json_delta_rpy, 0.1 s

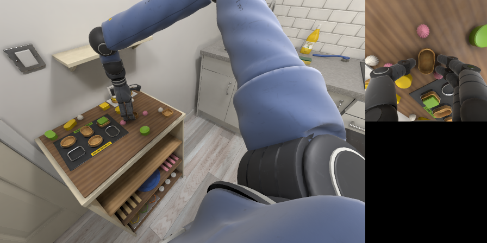R 741 -213 43, 0 -1 -100, -88 48 -1, 50, tips 0 -37 176, 15 36 178, -15 35 178. Base. Camera 119 -57 564, 54 -45 -71, -64 -77 0

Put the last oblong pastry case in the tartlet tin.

{"arm": {"position": {"x": -0.3, "y": -0.3, "z": -1.4}, "grip": 0.27, "thumb": {"thumb_x": 0.0, "thumb_y": 1.5, "thumb_z": 0.0}, "index": {"index_x": 0.0, "index_y": -1.4, "index_z": 0.0}, "middle": {"middle_x": 0.0, "middle_y": -1.4, "middle_z": 0.0}}}
